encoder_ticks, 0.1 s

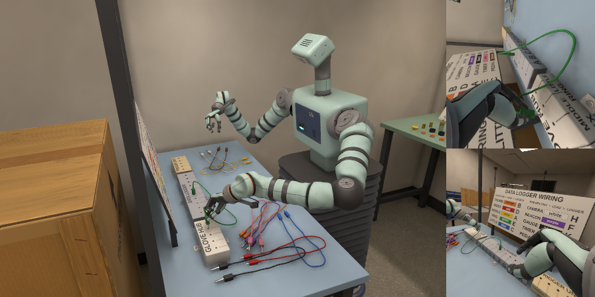R joints 26 32 24 124 113 -114 62, 437 -244 1058, 0 64 -77, 95 25 21, 14, tips 13 21 104, 13 58 105, 5 37 63. L joints 54 60 -53 100 66 -42 -22, 597 197 910, 62 16 -76, -26 97 0, 0, tips 6 -28 104, 15 -44 105, 5 -37 53. Torso joints 248. Base. Camera 763 1023 1535, -25 -88 -40, -95 29 -5
2338,2415,2322,3456,3336,745,2750,14,13,21,104,13,58,105,5,37,63,2660,2730,1445,3183,2800,1575,1799,0,6,-28,104,15,-44,105,5,-37,53,248,0,0,2048

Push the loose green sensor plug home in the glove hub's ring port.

2338,2415,2322,3456,3336,745,2750,14,13,21,105,13,58,105,5,37,62,2660,2730,1445,3183,2800,1575,1800,0,15,-52,95,18,-22,94,5,-37,54,248,0,0,2048
